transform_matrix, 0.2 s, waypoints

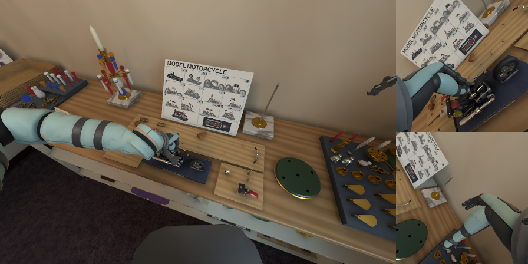R 377 -457 1148, 0 0 -100, 100 0 0, 81, tips 13 -10 103, 18 89 104, 3 90 105. L 429 74 897, 0 0 -100, -94 35 0, 0, tips 13 -34 105, 20 -42 106, 6 -43 106. Base. Head -2 44. Camera 138 -4 1363, 62 -2 -78, -3 -100 0
right matrix: -0.001 1.000 -0.004 0.377 1.000 0.001 0.005 -0.457 0.005 -0.004 -1.000 1.148; gripper: 0.081; thumb: 0.013 -0.010 0.103; index: 0.018 0.089 0.104; middle: 0.003 0.090 0.105
left matrix: -0.354 -0.935 -0.005 0.429 -0.935 0.354 -0.004 0.074 0.006 0.003 -1.000 0.897; gripper: 0.000; thumb: 0.013 -0.034 0.105; index: 0.020 -0.042 0.106; middle: 0.006 -0.043 0.106
base: 0.000 0.000 0.000
head: -0.034 0.769

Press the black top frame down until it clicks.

right matrix: -0.001 1.000 -0.004 0.377 1.000 0.001 0.004 -0.457 0.004 -0.004 -1.000 1.149
left matrix: -0.353 -0.936 -0.005 0.429 -0.936 0.353 -0.005 0.074 0.006 0.003 -1.000 0.887; thumb: 0.014 -0.046 0.100; index: 0.018 -0.036 0.103; middle: 0.005 -0.037 0.103
head: -0.033 0.769
